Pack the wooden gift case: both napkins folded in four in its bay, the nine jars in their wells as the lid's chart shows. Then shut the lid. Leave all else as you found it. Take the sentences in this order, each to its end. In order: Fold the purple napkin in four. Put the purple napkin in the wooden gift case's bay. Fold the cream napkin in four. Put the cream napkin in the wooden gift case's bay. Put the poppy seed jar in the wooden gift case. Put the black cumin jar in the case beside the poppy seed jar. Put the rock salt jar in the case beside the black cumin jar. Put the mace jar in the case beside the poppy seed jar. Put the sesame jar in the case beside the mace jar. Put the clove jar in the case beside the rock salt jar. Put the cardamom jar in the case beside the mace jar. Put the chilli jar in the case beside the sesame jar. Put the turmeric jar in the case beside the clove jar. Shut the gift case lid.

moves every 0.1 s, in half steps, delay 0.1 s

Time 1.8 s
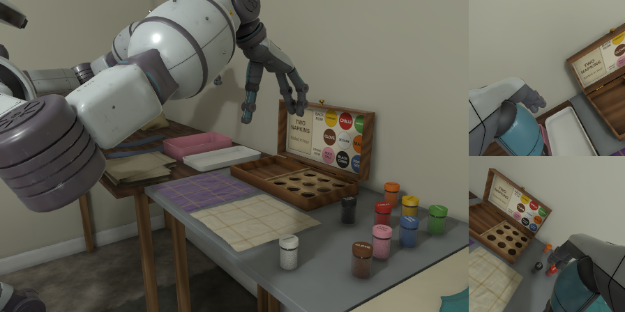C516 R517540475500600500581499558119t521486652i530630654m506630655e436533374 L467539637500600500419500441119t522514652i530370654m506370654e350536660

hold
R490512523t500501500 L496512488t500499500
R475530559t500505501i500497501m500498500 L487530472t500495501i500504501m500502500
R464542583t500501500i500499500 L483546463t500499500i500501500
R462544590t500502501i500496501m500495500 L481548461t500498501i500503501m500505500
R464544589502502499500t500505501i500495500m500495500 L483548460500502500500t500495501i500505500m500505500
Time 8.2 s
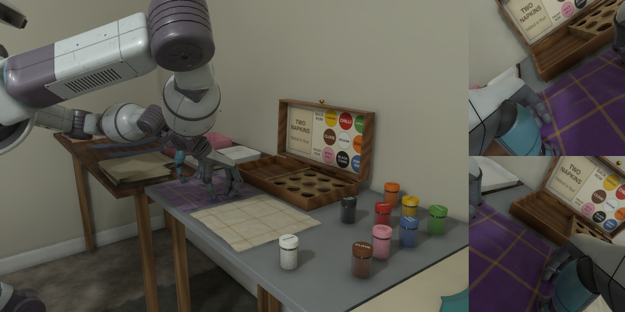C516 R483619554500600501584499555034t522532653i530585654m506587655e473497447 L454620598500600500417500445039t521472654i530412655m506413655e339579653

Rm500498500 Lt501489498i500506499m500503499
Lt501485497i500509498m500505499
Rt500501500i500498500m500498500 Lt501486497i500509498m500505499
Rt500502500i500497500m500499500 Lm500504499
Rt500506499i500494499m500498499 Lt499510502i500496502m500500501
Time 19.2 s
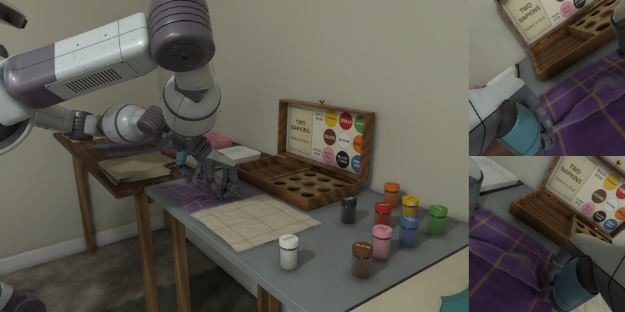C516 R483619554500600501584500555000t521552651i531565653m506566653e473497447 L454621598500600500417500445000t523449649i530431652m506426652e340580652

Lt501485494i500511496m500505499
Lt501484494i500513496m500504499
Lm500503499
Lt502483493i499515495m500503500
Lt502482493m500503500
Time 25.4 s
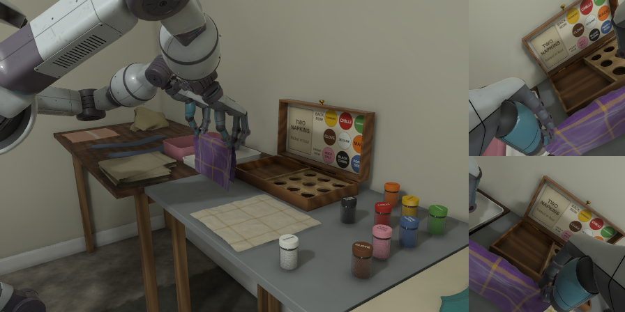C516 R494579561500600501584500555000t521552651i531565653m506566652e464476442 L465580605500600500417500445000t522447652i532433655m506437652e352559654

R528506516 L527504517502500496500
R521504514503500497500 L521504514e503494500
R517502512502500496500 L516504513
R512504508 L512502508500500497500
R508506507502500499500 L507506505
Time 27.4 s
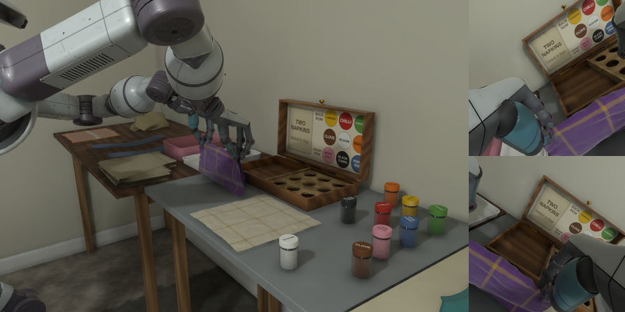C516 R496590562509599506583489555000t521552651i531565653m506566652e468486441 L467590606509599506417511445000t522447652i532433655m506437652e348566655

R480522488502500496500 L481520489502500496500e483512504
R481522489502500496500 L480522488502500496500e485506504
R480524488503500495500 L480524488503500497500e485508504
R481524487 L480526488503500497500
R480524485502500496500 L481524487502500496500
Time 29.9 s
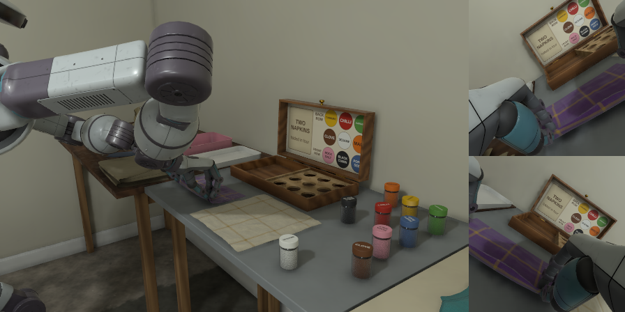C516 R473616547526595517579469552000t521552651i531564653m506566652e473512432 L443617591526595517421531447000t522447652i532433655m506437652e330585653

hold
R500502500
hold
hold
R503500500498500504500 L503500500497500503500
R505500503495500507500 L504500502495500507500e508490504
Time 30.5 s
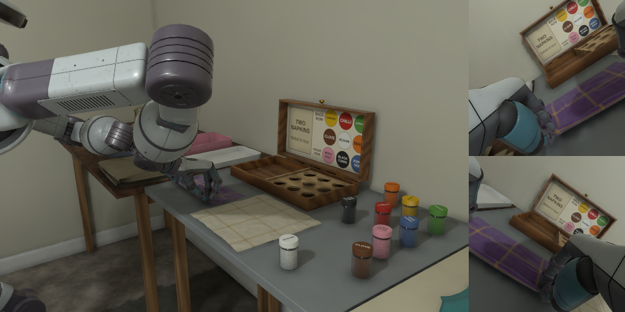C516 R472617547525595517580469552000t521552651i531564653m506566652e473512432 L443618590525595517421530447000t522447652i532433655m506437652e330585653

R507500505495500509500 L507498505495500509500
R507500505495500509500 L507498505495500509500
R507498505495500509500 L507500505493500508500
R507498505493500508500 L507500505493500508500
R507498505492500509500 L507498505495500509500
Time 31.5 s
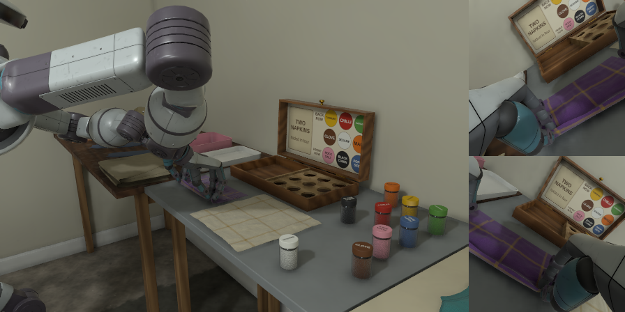C516 R475617549509599507583489555000t521553651i531565653m506566652e472503436 L446618592510599506417512445000t522447652i532433655m506437652e335581653

R509500505493500508500 L507500505493500508500
R508500507495500509500t504524490 L508500507493500508500e510488502
R508500504495500509500 L509500505495500509500
R508500504493500508500 L509500505495500509500
Rm501493497
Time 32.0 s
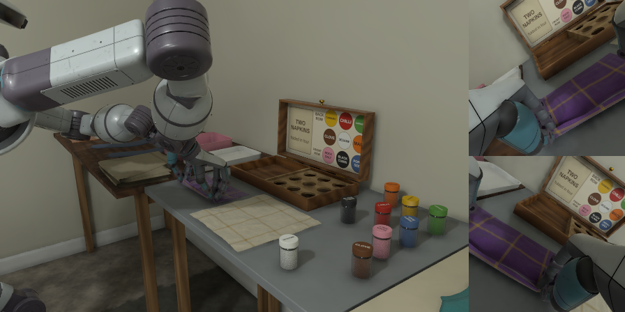C516 R477617550502600502583497555000t520553651i531565654m506566653e472500439 L447618593503600502417503445000t522447652i532433655m506437652e337579654

hold
hold
hold
hold
Rt503516493i498488495m500496498 Lt502482493i498514494m500502499
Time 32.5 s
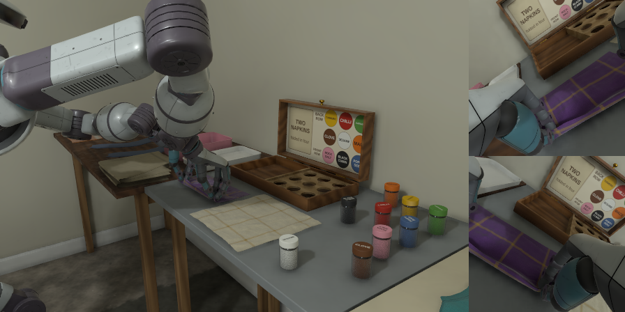C516 R477617550500600500583500555000t521553651i531565654m506566653e472499440 L448618593500600500417500445000t522447652i532433655m506437652e338579654

Rt502502499i499498499m500501500 Lt500497499i498504498m500496501
Rt501493502i500505501m500505502 L497500500t499507501i498497500m500492502
R499500498t502491502i499506501 Lt500509502i498496500m500492502
Rt502492502i499505500m500504501 L500502500t501509502
Rt500496501m500501500 Lt500504501i500498500
Rt500497500i500503500m500503500 L500500500t500503500i500497500m500497500
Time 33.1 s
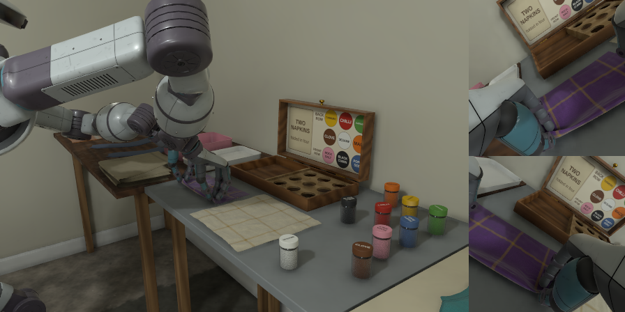C516 R477617550500600500583500555007t522544653i530571654m506572655e472499440 L447618593500600500417500445007t522456654i529429655m506428655e338579653

hold
R497500500
Rt500499500i500501500 L499500498
Rt500496500i500503500m500503500 Lt500503500i500497500m500497500
L499500498
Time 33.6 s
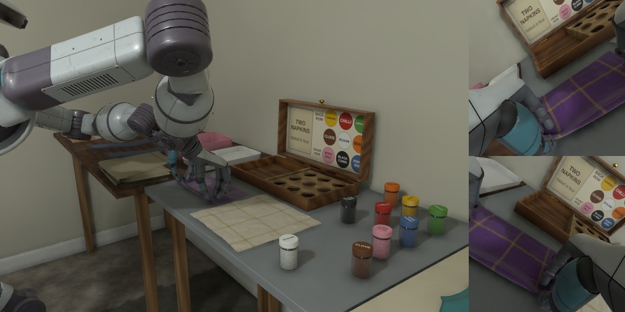C516 R477617550500600500583500555011t522542653i530574654m506574655e472499440 L447618593500600500417500445012t521458653i529426655m506426655e338579654

hold
Ri500501500
hold
Rt500499500i500502500m500502500 Lt500501500i500499500m500499500
Rt500497500i500503500m500503500 Lt500503500i500497500m500497500
R499500498
hold
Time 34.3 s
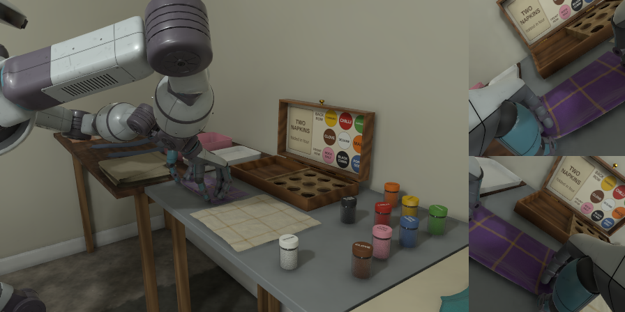C516 R477617550500600500583500555022t521537653i530579654m506579655e472499440 L447618593500600500417500445021t521462653i529421655m506421655e338579654

Lt500501500
hold
Rt500499500i500502500m500502500 Lt500501500i500499500
R500498500t500497500i500503500m500503500 L499500498t500504500i500497500m500497500
Rm500503500 L497498500
hold
L500500500
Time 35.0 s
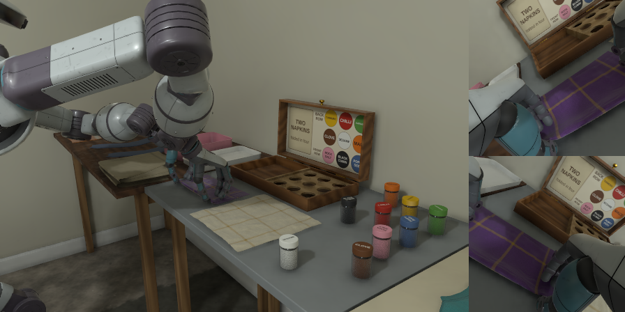C516 R476617549500600500583500555029t521533653i530583654m506583655e472499440 L447618593500600500417500445029t521467653i530418655m506417655e337579654

hold
Rt500499500i500502500m500501500 L500500500i500499500m500499500
R499496498t500498500m500502500 L500496500t501502500i500497500m500498500
R497490500t500499500i500501500m500501500 L499490498t501500500i500499500m500499500
R499484498t500497500i500503500m500503500 L499482498t500503500i500497500m500497500
R499478498t500498500i500501500m500501500 L499476498t500501500i500499500m500499500
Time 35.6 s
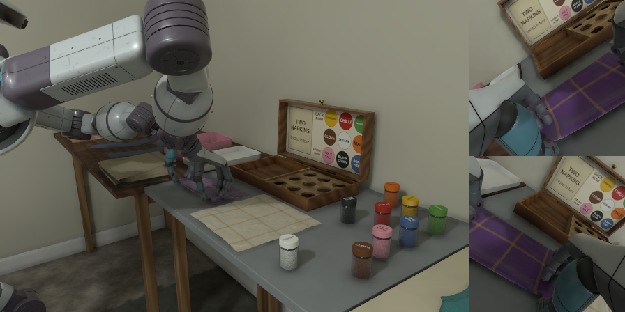C516 R476616549500600500583500555032t521532653i530584655m506585655e472498439 L447616593500600500417501445032t522468653i530416655m506416655e338579654

R499472498t500495500i500504500m500504500 L499472498t500504500i500496500m500496500
R500466500t500499500i500501500m500501500 L499468498t500501500i500499500m500499500
R500464500t501496500i500504500m500504500 L498464501t500504500i500496500m500496500e509478505
R502464496i500504500m500504500 L500462500500502500500t500504500i500496500m500496500
R514468479t500497500i500503500 L503470497498510501500t500504500
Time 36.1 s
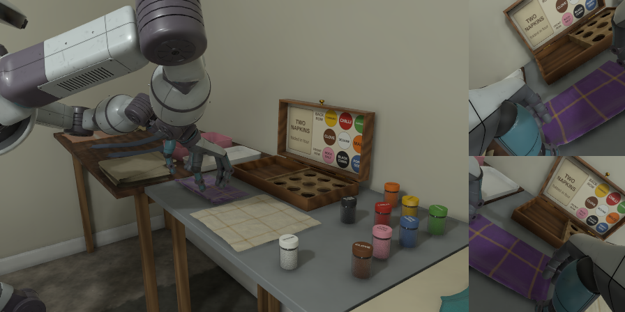C516 R476607549500600500583499555043t521527653i530590655m506590655e469492436 L446607593501600500416501445042t521473653i530410655m506410655e340575655

R528474462501502502500 L508480494500518500500
R535478451t500499500 L511486491500522500500
R538478449 L512486490500522500500
R538480451 L511488491500522500500
R535482454498502501500 L511488494500522500500
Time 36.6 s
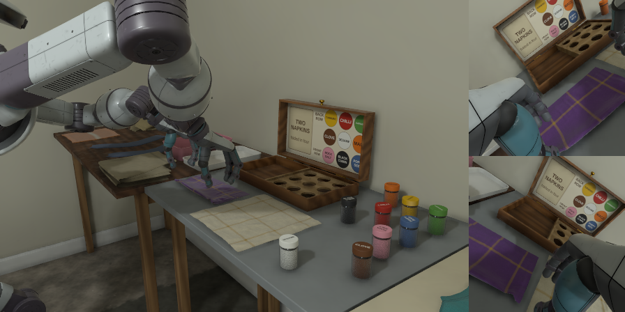C516 R485600537500600501584500554046t521525653i530591655m506592655e463492419 L449603591500600500408500461046t521475653i530409655m506409655e340572656

R533484455 L511490494500522500500e496484508
R533484455 L512488493499524498500
R533486455 L511490491499524498500
R531488459 L509492492500520500500
R520494476499502498500 L507496497500512500500
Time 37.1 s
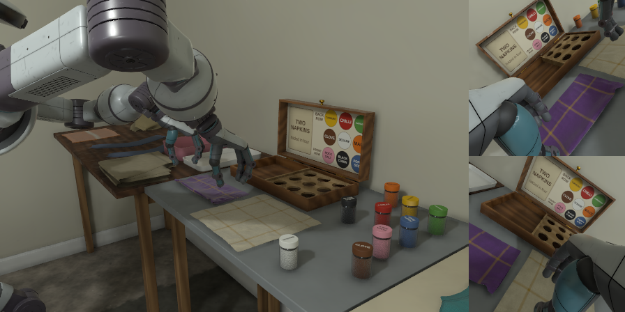C516 R493596525499600501584500554046t521525653i530591655m506592655e457495406 L452600589500600501402500481046t521475653i530409655m506409655e339568657

R507498492 L504498499
hold
R501500502500500500500
R500500500
R502500496 L500500497500502500500
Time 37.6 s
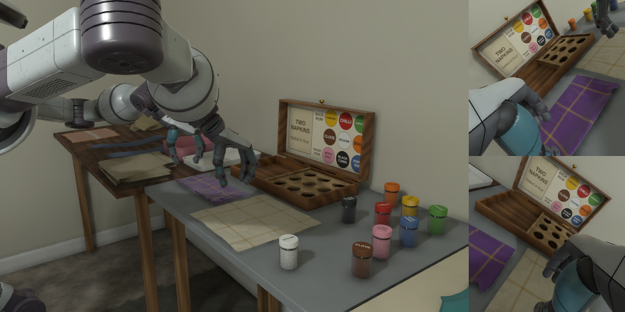C516 R494596525500600500585500553046t521525653i530591655m506592655e456495405 L452600589500600500401500483046t521475653i530409655m506409655e339568658

R512496483 L505498496500510500500
R524494470 L509494495500518500500
R530496460 L512492493500522500500
R531498459500502500500 L512492493500524500500
R531500459 L512494493500524500500
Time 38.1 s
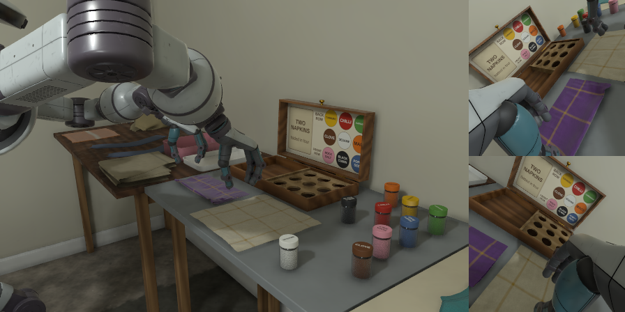C516 R500595517500600501585500553046t521525653i530591655m506592655e453499397 L454599587500600500400500498046t521475653i530409655m506409655e340567658

R531502462 L513496494500522500500
R533504461 L513496494500522500500
R533504458 L512496493499522498500e506488501
R533506458500502500500 L512498493497522500500
R536506458 L512498493498522501500
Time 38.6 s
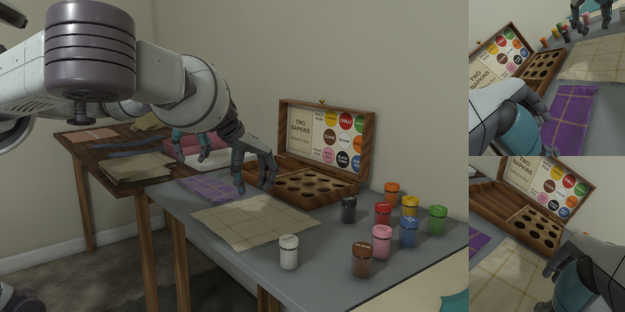C516 R509596506500600501585500552046t521525653i530591655m506592655e448506389 L458598585500600500402500519046t521475653i530409655m506409655e341565658

R533508461 L515498493500524500500
R533508461 L515498493500524500500
R528510465 L513498494500522500500
R526506469 L513498494500522500500
R523506474 L512500493499524498500
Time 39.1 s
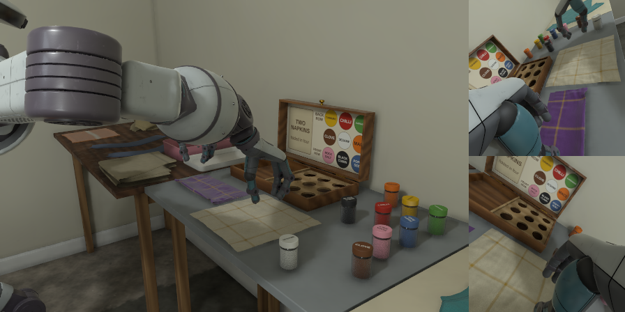C516 R517598497499600501586500552046t521525653i530591655m506592655e444513383 L461597584500600500408500539046t521475653i530409655m506409655e345564657

R518506478500502500500 L513502494499524498500
R513504484 L513504494500524500500
R508502491 L515504493500524500500
R505500496 L515504493500526500500
R502500499 L515504493500526500500
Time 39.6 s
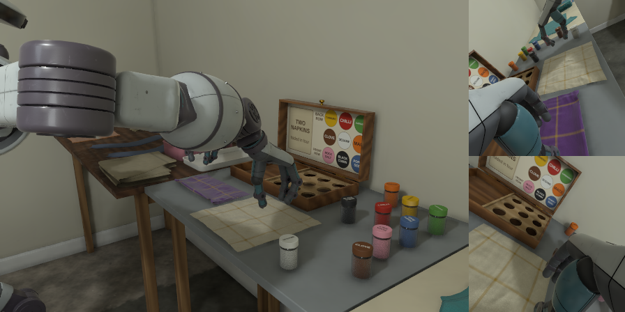C516 R520599493499600501586500551046t521525653i530591655m506592655e443515381 L465598582500600500418500557046t521475653i530409655m506409655e348564655

L516506495500524500500e522496490
L516508495500524500500
L516508495500526500500
L516508495500526500500
L516510495500524500500
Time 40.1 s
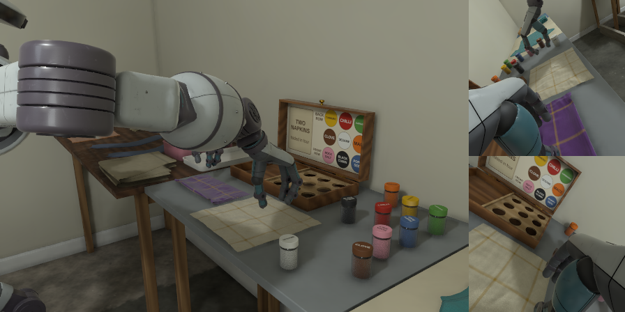C516 R520599493500600501586500551046t521525653i530591655m506592655e443515381 L469600580500600500435500576046t521475653i530409655m506409655e355565651

L515510493500522500500
L507506497500514500500
L503500497500506500500
hold
hold
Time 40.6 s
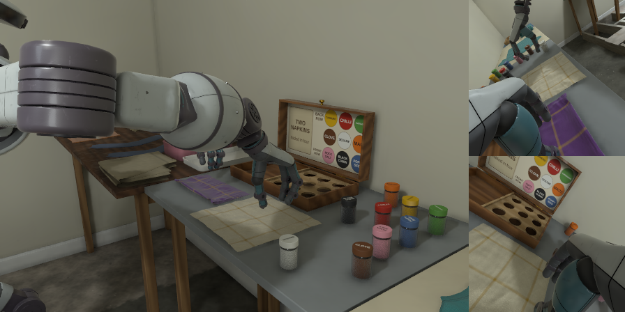C516 R520599493499600501586500551046t521525653i530591655m506592655e443515381 L471601579500600500444500583046t521475653i530409655m506409655e359565648

L500516500t500501500
L499532498
L499538496t500503500i500497500m500497500
L499534496t500501500i500499500m500499500e494512499
L499532496499498498500t500504500i500496500m500496500e493512501
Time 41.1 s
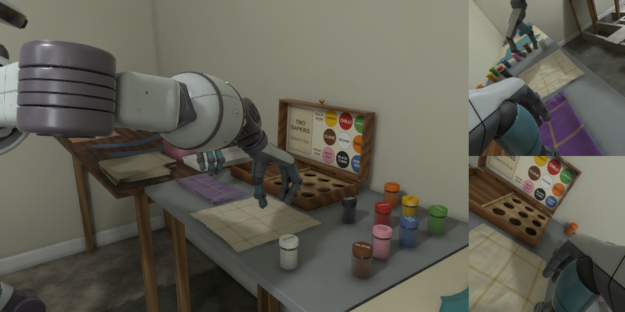C516 R520599493499600501586500551046t521525653i530591655m506592655e443515381 L471607579500600500444501583049t521477653i530407655m506407655e358568648

L497530497t500501500i500499500m500499500
L497526497t500504500i500496500m500496500
L499524498t500501500i500499500m500499500
L500522497499500498500t501504500i500496500m500496500
L502520499
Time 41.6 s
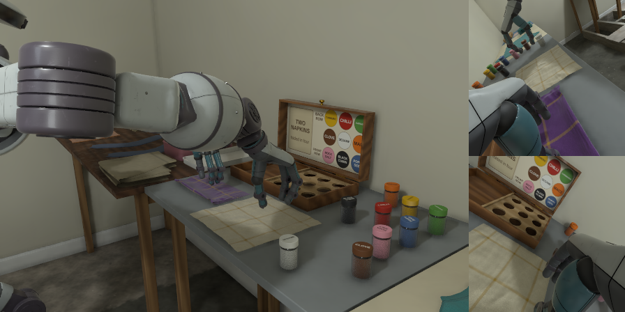C516 R520599493500600501586500551046t521525653i530591655m506592655e443516381 L471615578501600499443502582056t521480653i530403655m506403655e357572647

L500518500t500503500
L500514500
L500514500t500501500
L500512500
L500512500
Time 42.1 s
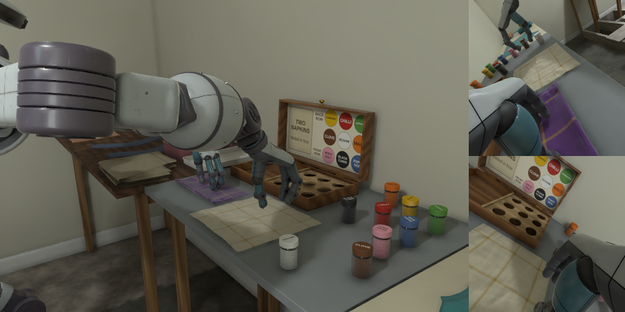C516 R520599493500600501586500551046t521525653i530591655m506592655e443516381 L471618578501600498444502582061t521483653i530401655m506401655e356574647

L500510500
L500508500
L500506500
hold
hold
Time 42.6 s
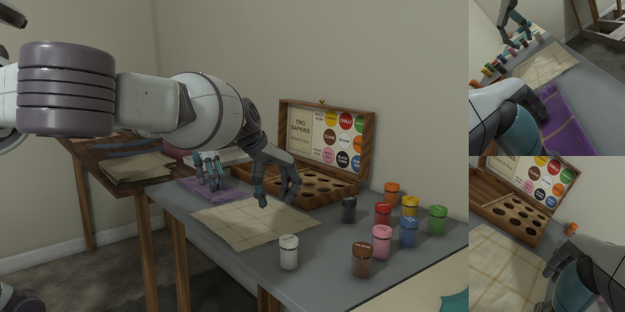C516 R520599493500600501586500551046t521525653i530591655m506592655e443515381 L471620578501600499444502583062t521483653i530401655m506401655e356575646

L498506504t500499500i500501500m500501500
L497506505t500494500i500504500m500502500
L497506505t500499500i500501500
L497506505t500497500i500504500m500505500
Lt500496499i500504499m500502499
L497506505t501484498i500512498m500506498
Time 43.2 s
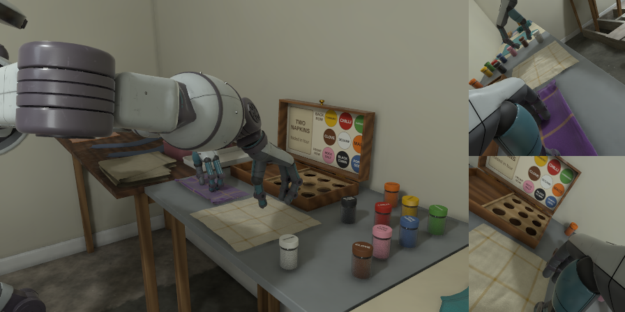C516 R520599493500600501586500551046t521525653i530591655m506592655e443516381 L470620579501600499443502582055t521479653i530404655m506404655e355575647

L497506505t502473495i500518497m500509498
Lt502472494i500518497m500510498
L497504503t502480495i500514497m500510499
L495500504t500493499i500507499m500507500
L497500505t500502502i500502501
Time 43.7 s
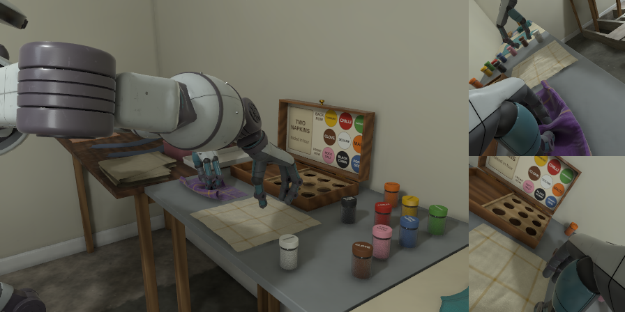C516 R520599493499600501586500551046t521525653i530591655m506592655e443516381 L470621580501600499443502582008t523450647i530426651m506416652e354576647

L497500505t499506503i500500501
Lt499508503i500497501m500500501
L498500504t499510503i500494501m500499501
L497500505t499512503i500493502m500498501
L497502505t499508503i500496502m500499501
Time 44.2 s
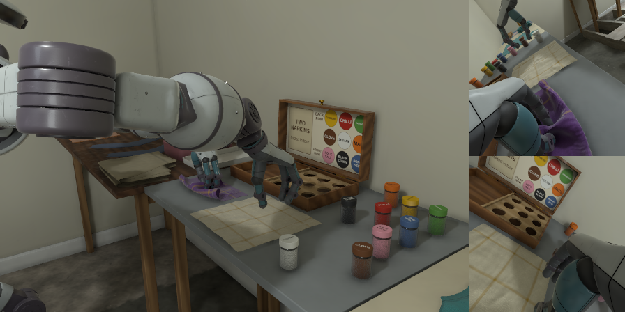C516 R520599493500600501586500551046t521525653i530591655m506592655e443516381 L469621581502600498444502583013t522455651i530424653m506420653e353576648

L497504505t500503502i500497501m500499501
L497504505t501496500i500502500m500501500
L497506505t501489497i500508498m500505499
L497504505t502482494i500514496m500508498
L497504505t502479492i500515495m500509497
